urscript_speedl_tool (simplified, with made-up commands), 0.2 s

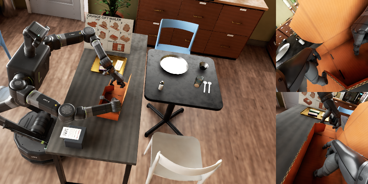R -35 1370 1061, -34 93 12, 33 0 94, 60, tips 15 -5 124, 16 97 125, 6 43 74, -10 40 66, -21 39 60. L 10 1344 1240, -3 99 -14, -99 -1 16, 28, tips 15 -16 110, 16 -75 109, 6 -44 72, -10 -40 65, -21 -39 58. Base. Camera 1385, 10 74 67, 99 -13 0

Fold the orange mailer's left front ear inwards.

right: speedl(in_tool([0.000, 0.000, 0.000, 0.00, 0.00, 0.00]), a=5)
right: rq_move(137)
right: set_thumb([0.000, 0.000, 0.000])
right: set_index([0.000, 0.000, 0.000])
right: set_middle([0.000, 0.000, 0.000])
right: set_ring([0.000, 0.000, 0.000])
right: set_little([0.000, 0.000, 0.000])
left: speedl(in_tool([0.113, -0.021, 0.023, 0.00, 0.00, 0.00]), a=5)
left: rq_move(184)
left: set_thumb([-0.005, 0.037, 0.000])
left: set_index([-0.009, -0.029, 0.003])
left: set_middle([0.000, 0.005, 0.007])
left: set_ring([0.000, 0.000, 0.000])
left: set_little([0.003, 0.000, 0.010])
set_base([0.000, 0.000, 0.00])
